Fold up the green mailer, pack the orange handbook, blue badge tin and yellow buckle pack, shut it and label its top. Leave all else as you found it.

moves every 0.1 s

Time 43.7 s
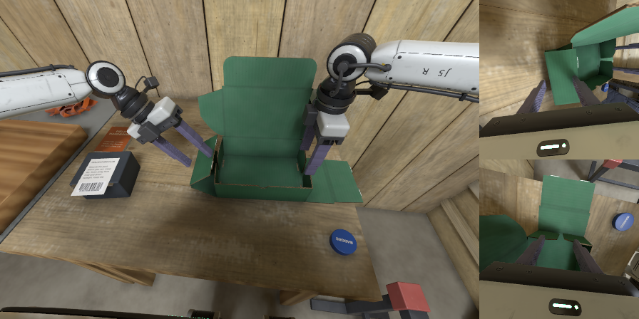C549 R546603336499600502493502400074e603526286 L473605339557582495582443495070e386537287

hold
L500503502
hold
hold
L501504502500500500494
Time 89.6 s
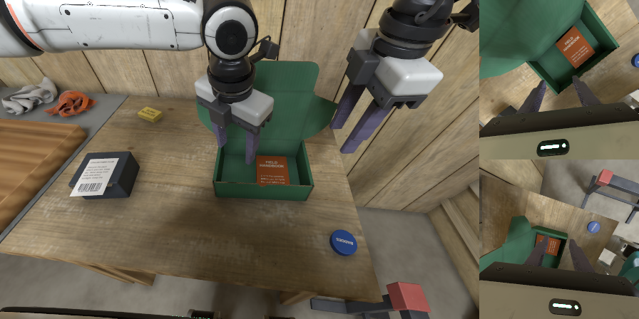C549 R552572320501600508506508400053e614519275 L497585327502599515578508438069e422515302

R504530462497495500500 L472476493499518504500
R507533465497495500507 L474477497499519504493
R509535468497495500500 L477478503499519503500e483492491
R510536469497495500507 L480480509499518503492
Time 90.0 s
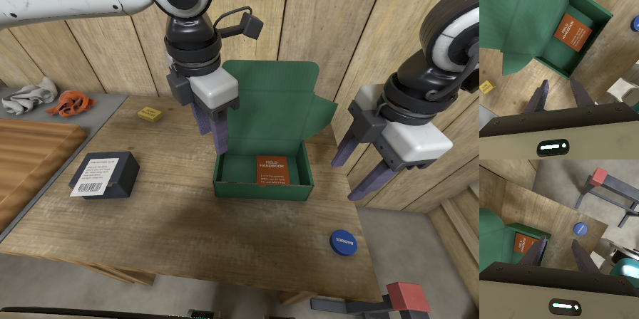C549 R554586304501600505513505401067e621526268 L485574326501599514557511419054e412512298

R510536470497496500500 L484483516499518503500
R511536470497496500508 L487485522499519503493
R511537470497495500500 L491487528500519503500
R510534472498495500500 L494488533500518503492
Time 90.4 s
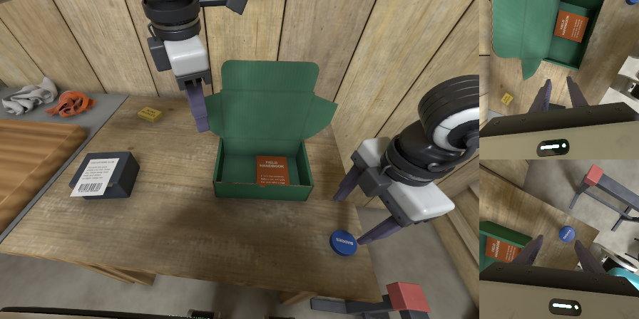C549 R559602291500600501520501402082e627534260 L480568335501599513532512406039e411512298

R506520482 L495490537500518503500
R502507494 L496491539500519503492
L496491540500519503500e522497506
L497491537500518502500
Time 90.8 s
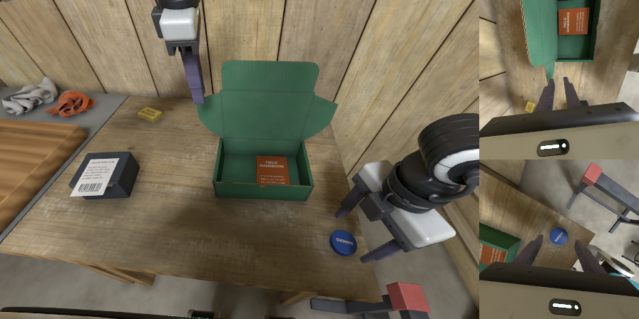C549 R560608286500600500522500402082e629536257 L478563352500599511504511401023e419512300

Re500496500 L499494523501511501500
hold
hold
hold
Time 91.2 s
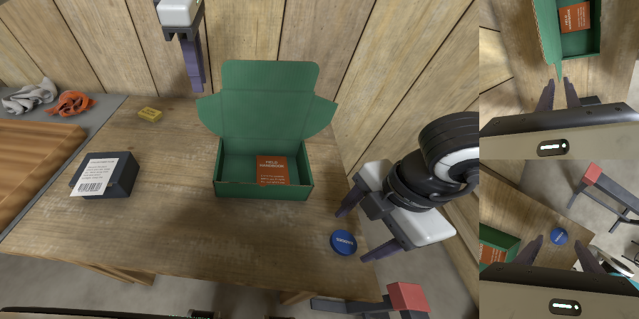C549 R560607287500600500522500402082e629535257 L477562358501599511494511401023e422512301

R501520500
R501538500
R501534500
R500520500
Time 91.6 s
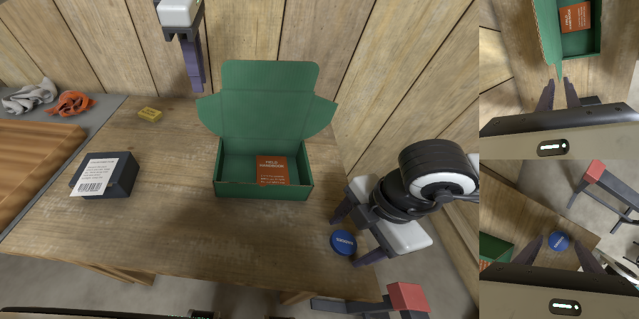C549 R561619286500600500522500402082e629540258 L477562358501599512495512401023e422512301

R500509500
R500503500
hold
R500500500500500500471
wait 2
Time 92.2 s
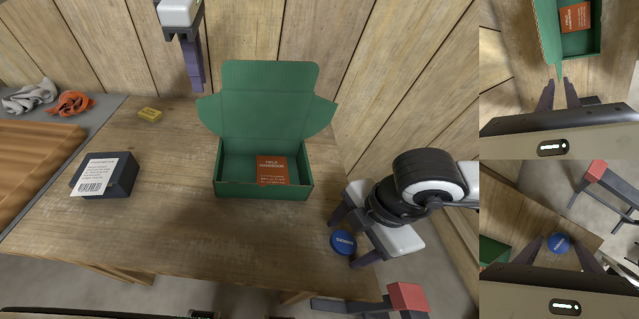C549 R561621287500600500522500402082e629541258 L477562358501599512495512401023e422512301

hold
hold
hold
hold
hold
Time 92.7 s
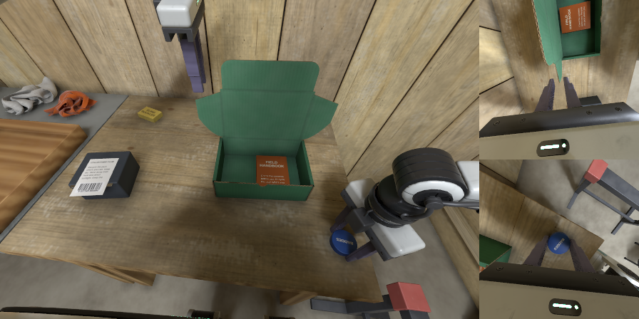C549 R561621287500600500522500402055e629541258 L477562358501599512495512401023e422512301

R497479503
R493459506500498500500
R486453511500492500500e491479515
R480458516500487500500e485479524
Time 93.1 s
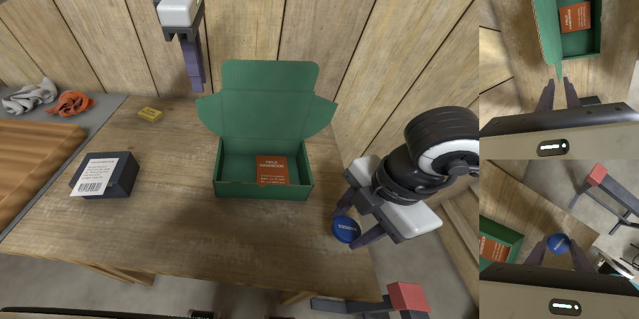C549 R557608289500600500527500404055e627536261 L477562358501599512495512401023e422512301

R475465523499485500500e478482531
R471472527499485500500e473486534
R468482531500485500500e470491534
R467491534501484500500e468494532
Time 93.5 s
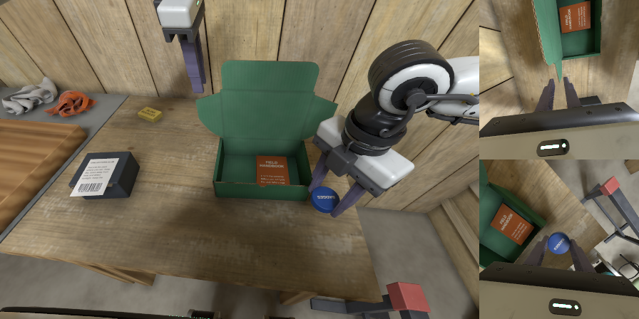C549 R544595302500600500551499414055e616529275 L477562358500599512495512401023e422512301

R467499536501484500500e466497530
R467503537500485500500
R467506537500485501500
R467507537501485501500
